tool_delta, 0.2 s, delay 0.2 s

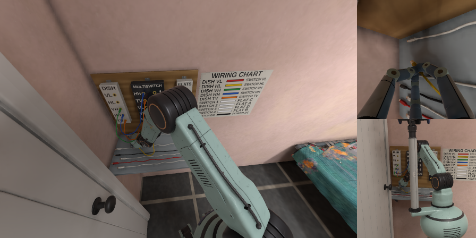R -304 661 476, -61 69 40, 56 73 -40, 0, tips 0 -2 143, 9 2 146, -10 1 145. Base. Head -25 43. Camera 1544, 0 69 73, 100 0 0

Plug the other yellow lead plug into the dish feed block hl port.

R431535444504488515537t500522483i465483467m535484467
